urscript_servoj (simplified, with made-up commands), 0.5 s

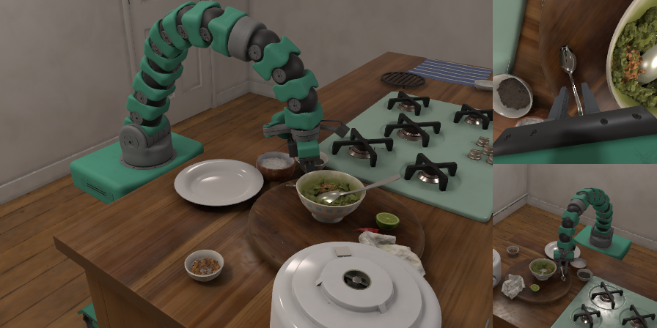R joints -13 10 12 18 -16 23 148, 633 11 948, 13 10 -99, 58 -81 -1, 25. Torso joints 208. Camera 1066 -813 1509, -53 69 -49, 79 61 0
servoj([-0.2288, 0.1825, 0.2138, 0.3079, -0.2770, 0.3982, 2.5815])
rq_move(196)
set_torso([0.208])

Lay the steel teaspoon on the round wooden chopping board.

servoj([-0.2216, 0.1414, 0.1901, 0.2972, -0.2549, 0.4532, 2.5931])
rq_move(111)
